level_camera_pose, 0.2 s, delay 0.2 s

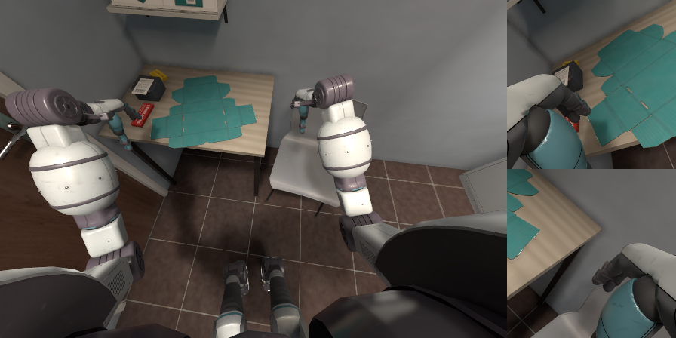R 197 563 529, 0 100 0, -11 0 99, 119, tips 21 -14 152, 30 130 154, 6 130 155. L -452 502 404, 0 100 0, 11 0 -99, 119, tips 21 13 152, 30 -130 154, 6 -130 154. Base. Head -6 64. Camera 1458, 0 90 44, 100 0 0
R549641382500600500489500599119t500500500i500500500m500500500 L387626351500600500511500401119t500500500i500500500m500500500 B500500500 E500500

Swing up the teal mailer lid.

R549646381500600499489501599119 L387630351500600499511499401119
